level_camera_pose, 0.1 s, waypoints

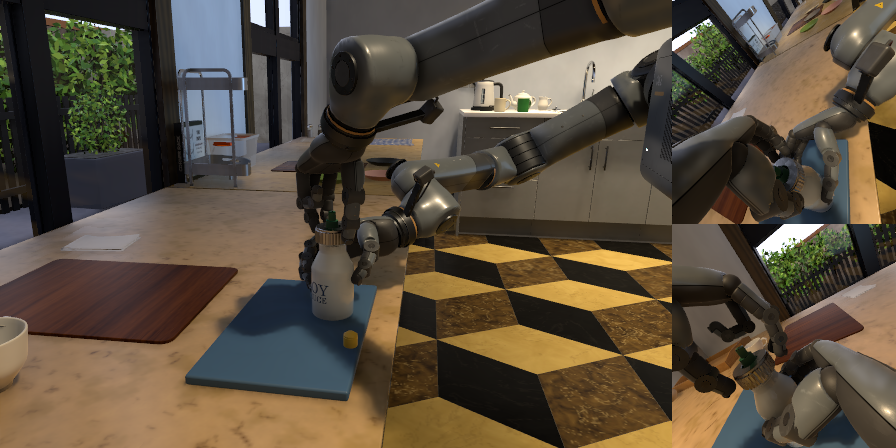R -6 244 661, -32 37 -87, -94 0 34, 51, tips 17 10 124, 26 77 125, 6 77 124, -15 74 121. L -2 178 657, 0 100 -1, 50 -1 -87, 51, tips 17 -13 123, 27 -80 125, 6 -80 124, -13 -40 66. Camera 313, 0 26 97, 100 0 0
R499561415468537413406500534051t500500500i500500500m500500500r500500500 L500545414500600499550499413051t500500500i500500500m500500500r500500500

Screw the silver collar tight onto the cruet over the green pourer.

R498562416468538413406500535036t500529495i499484497m500493499r500497499 L499545415499600500583501444051i500499500r500500501
